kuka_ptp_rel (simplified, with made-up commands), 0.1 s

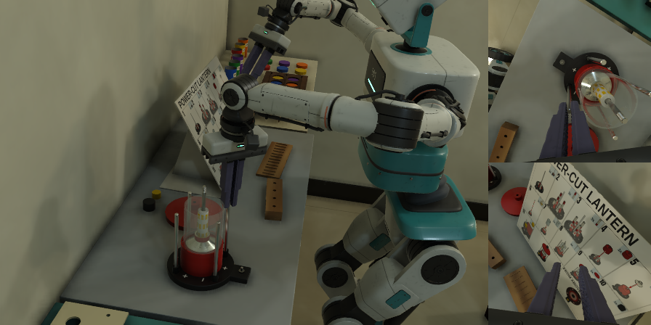R joints 113 70 -94 121 -83 69 16, 470 -221 241, 43 32 -85, 60 -80 0, 30. L joints 122 55 -121 93 -71 82 152, 489 329 168, 3 -6 -100, 87 50 0, 7. Torso joints 289. Base. Camera 475 1348 819, -1 -88 -48, -100 -3 7

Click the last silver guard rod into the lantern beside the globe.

L: GRIP(18.7)
